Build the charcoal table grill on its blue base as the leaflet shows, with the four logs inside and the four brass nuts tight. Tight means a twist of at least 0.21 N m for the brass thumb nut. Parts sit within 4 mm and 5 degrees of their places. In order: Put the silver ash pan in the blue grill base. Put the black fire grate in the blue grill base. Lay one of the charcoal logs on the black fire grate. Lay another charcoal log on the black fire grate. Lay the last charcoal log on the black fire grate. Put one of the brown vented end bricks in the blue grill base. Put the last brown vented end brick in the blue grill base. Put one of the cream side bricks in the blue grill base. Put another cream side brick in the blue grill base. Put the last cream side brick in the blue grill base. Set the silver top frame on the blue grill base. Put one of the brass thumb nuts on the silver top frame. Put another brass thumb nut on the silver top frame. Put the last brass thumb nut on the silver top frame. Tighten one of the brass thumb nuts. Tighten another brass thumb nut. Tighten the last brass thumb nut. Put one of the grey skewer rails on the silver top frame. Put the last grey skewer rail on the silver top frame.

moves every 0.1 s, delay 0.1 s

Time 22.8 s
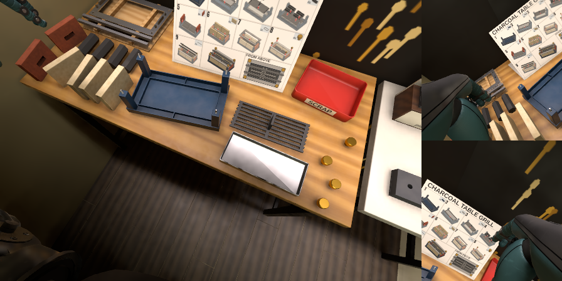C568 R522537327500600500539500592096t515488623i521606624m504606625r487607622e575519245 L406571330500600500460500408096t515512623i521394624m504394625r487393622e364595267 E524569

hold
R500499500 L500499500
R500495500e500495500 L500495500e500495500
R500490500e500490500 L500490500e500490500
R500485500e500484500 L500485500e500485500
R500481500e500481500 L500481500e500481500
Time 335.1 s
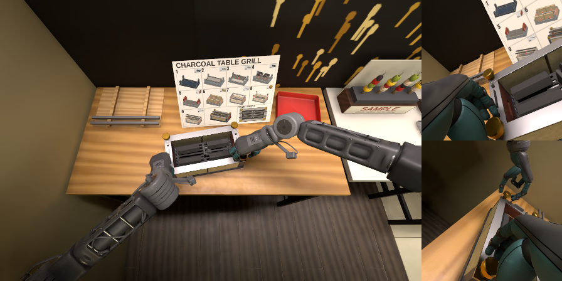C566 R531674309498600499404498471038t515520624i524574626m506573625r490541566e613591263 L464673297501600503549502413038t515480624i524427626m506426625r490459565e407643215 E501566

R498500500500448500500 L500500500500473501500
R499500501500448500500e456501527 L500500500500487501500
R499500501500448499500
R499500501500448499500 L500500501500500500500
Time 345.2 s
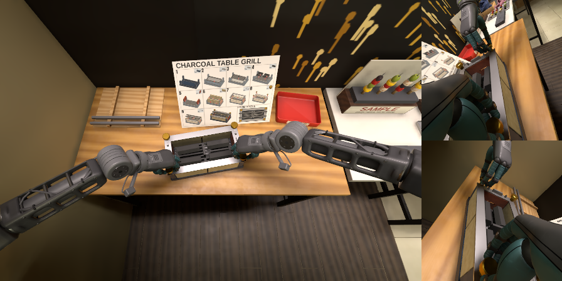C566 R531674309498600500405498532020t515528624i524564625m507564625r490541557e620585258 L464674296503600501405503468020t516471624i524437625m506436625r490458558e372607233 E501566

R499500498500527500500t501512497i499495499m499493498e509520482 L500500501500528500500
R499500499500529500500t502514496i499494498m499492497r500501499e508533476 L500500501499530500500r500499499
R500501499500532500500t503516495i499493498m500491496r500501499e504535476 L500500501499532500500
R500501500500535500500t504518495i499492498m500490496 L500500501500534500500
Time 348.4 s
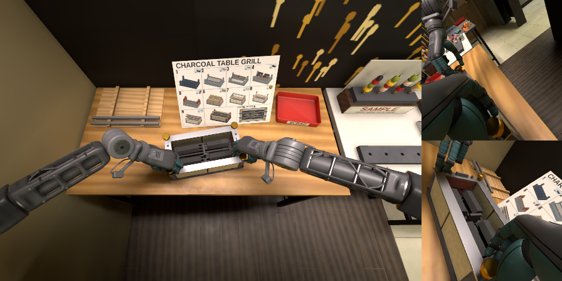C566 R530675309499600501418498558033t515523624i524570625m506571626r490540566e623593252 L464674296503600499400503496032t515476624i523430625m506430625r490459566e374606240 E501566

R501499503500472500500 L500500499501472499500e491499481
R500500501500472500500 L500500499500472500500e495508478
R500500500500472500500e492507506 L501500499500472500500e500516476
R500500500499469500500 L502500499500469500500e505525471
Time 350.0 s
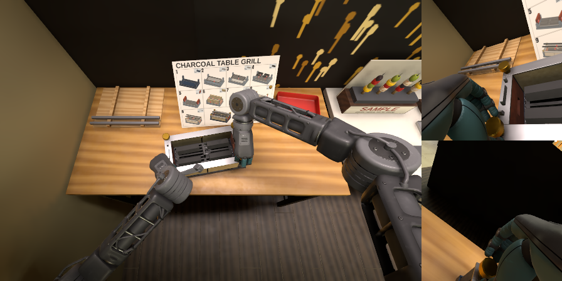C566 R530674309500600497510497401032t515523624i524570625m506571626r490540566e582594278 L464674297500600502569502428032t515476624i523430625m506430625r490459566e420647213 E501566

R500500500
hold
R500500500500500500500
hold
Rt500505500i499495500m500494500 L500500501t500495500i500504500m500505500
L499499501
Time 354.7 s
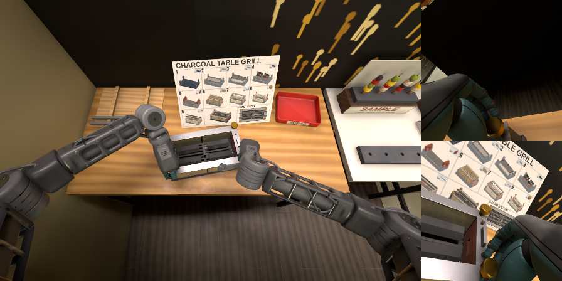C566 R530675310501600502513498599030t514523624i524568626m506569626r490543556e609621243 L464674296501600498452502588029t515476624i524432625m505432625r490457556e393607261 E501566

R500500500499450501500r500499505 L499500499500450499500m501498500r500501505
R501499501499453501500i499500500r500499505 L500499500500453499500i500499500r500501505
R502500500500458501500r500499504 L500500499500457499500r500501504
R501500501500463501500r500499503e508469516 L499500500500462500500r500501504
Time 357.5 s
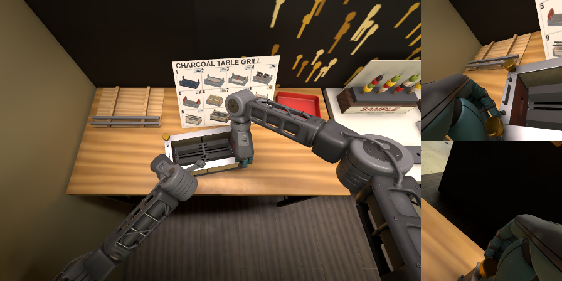C566 R531675309501600497513497401025t515526625i523566626m506566626r490540566e581596277 L464674297499600503572502431025t515474624i524433625m506433626r490459566e419646215 E501566

R500500500500502500500t500503499i500498499m500498499 L500500500500502500500t500501500i500504500m500501499
R500500500500513500500t501510497i499496498m500496498r500500499 L500500500500513500500i500505500
R500500500501528500500t502517495i499493497m499493496r500500497e518502494 L500500500500528500500t500495499i499501499m500503499
R500500500501541500500t502520494i499491497m499490496 L500500500500541500500t501488497i499504498m500507498r500500497
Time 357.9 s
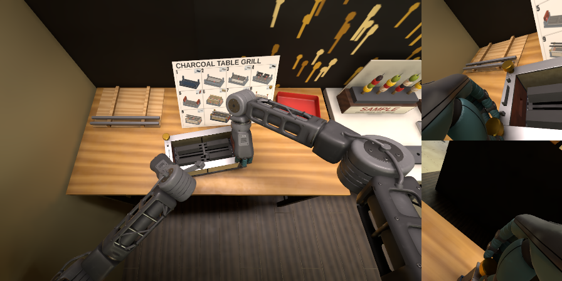C566 R531675309500600497501497400022t514528624i524564625m507565625r490540565e585597276 L464674297499600503563503422024t515475624i524436626m506435625r490459566e412644214 E501566

R500500500500548501500r500500497 L500500500500549500500t501485497i499506498m499507498e439473499
R500500500500552501500r500500497e543504479 L499500499500553500500t501485496i499507498m499507497r500500497
R500500500500553501500i498491498 L499500500500555500500t500483495i499507498m500508497r500500497
R500500500500554501500m500492497r500500497 L500500500499555499500i499508498
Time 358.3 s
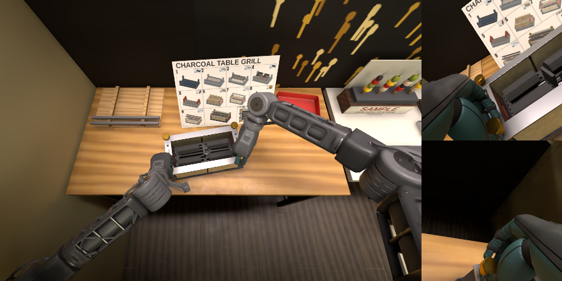C566 R531674309499600498436498423020t514528624i524564625m506564625r490540561e602598268 L464674297500600503496503400021t516472624i524437625m506437625r490459563e387630215 E501566

R500500499500553501500e543497470 L500500500499554499500m500508497r500500497
R501500499500549501500t503517495i499492497m500493497r500501497 L499500500500550499500r500499497
R501500500500544501500m500492497 L499500500500545499500
R500500500500541500500t504519494i498491497 L499500500499541499500r500499497
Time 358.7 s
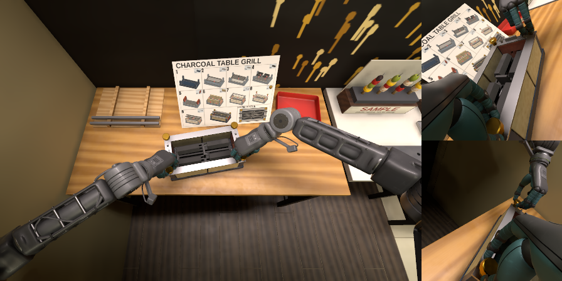C566 R531674309498600499401498487020t514528624i524564625m506564625r490541558e617597256 L464674296502600502429503430020t516472624i524437625m506436625r490459559e374614225 E501566

R500500499500537500500r500501499 L499500501499538499500e496480526
R500500499501534500500e513496486 L499500501500536500500
R500500499500534500500e509510482 L499500501500535500500m500509497r500499499
R499500499500535500500r500501499e505526476 L499500501499535500500
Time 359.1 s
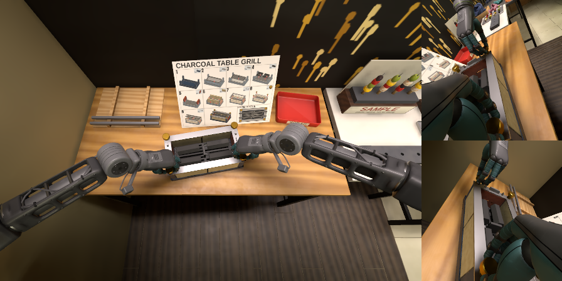C566 R531675309498600501408498539020t515529624i524564625m506564625r490542556e622596250 L464674296503600501403503477020t516472624i524437625m506436625r490458556e374609234 E501566

R499500499500536500500e500537472 L499500501499536500500
R499500499500538500500e494538474 L499500501500539500500t498484495
R500500500500542500500 L500500501500543500500
R500500500501547499500 L500501501500547501500
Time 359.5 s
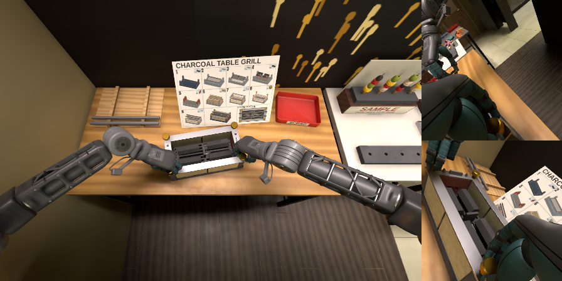C566 R531675309498600501440498580020t514529624i523564625m506564625r490543556e621611240 L464674296503600499405503530020t516472624i524437625m506436625r490457556e381611245 E501566

R499500500501551499500 L500500501500551501500
R499500500500553499500 L500500501500554501500e535497540
R500500500500554500500 L500500501499555501500
R500500500500554499500e450532508 L500500501500554501500
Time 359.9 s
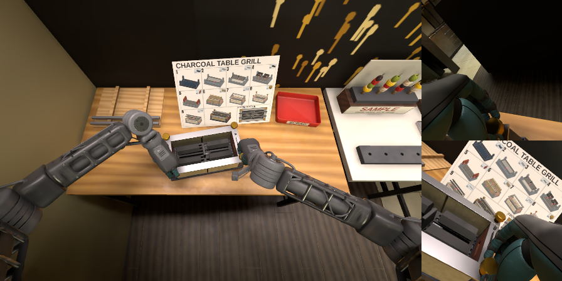C566 R530675309500600502509498600020t514529624i523564625m506564625r490543556e607626239 L464675296502600498450503587020t515472624i524437625m506436625r490457556e395611260 E501566

R500500500500549499500 L501500501500549501500e529488528
R499500500500541499500 L501500501500541501500e521480526
R499500500499525499500 L501500501500525501500
R500500500499510498500 L501500501500510501500
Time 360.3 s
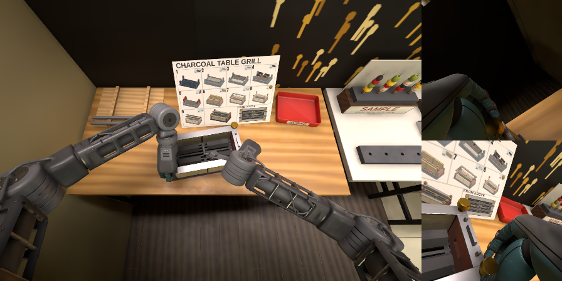C566 R530675309501600502567498575020t514529624i523564625m506564625r490543556e591634241 L464675296500600497512503599020t515472624i524437625m506436625r490457556e404605269 E501566

hold
Rt504513497i499493498m500494498r500501500
Rt504512497
hold
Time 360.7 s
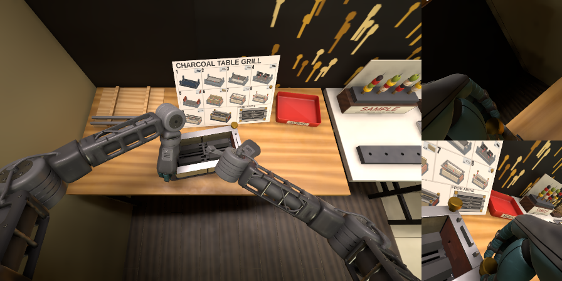C566 R531675309502600502569497572021t515528624i524564625m506564625r490543556e590634242 L464675296500600497516503599020t515472624i524437625m506436625r490457556e404605269 E501566

Rt501507498i499496499m500497499 Lt500491498i499504499m500506498
Rt500501500i500499500m500499500 Lt500499500i500501500m500501500
Rt500498500i500502500m500502500 L500500500t500502500i500498500m500498500
R499500500500499501500t500497500i500504500m500504500 L500500500500499500500t500504500i500496500m500496500
R499500500500495501500t500495500i500507500m500507500r500499502 L500500500500495500500t500506500i500493500m500493500r500501502
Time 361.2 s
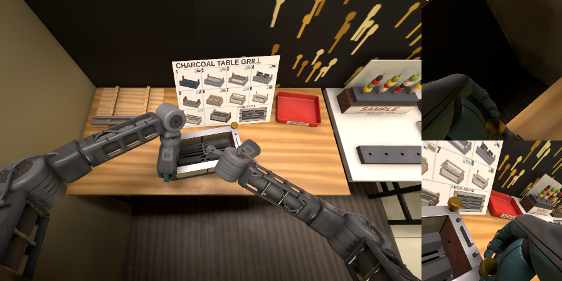C566 R530675309502600502569498572026t515526624i524567625m506566625r490544556e590634242 L464675296500600497516503599025t515474624i524434625m506434625r490457556e404605269 E501566

R500500500500487500500m500507500r500499505 L500500500500487500500t500505500i500493500m500494500r500501505e493499497
R501500500500475499500i500503500m500504500r500499505 L500500500500474500500t500502500i500496500r500503506
R501500500500460500500m500501500r500499505 L499500500500459500500m500499500r500502506
R501500500499449500500r500499505e551470493 L499501500500449500500r500501505
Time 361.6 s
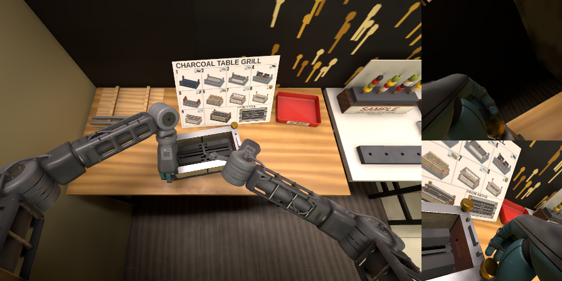C566 R530675309501600502540498592035t515522624i524572625m506573625r490542561e600630240 L464674296500600497480503598036t515478624i524428625m506428625r490460562e399606265 E501566

R501500499500445500500m500499500r500498504 L499501500500446500500
R497499499500445501500r500499503 L499500500500446500500
R494499498499445502500 L498500499500446499500e462496464
R496500499499449501500 L498499499501449499500
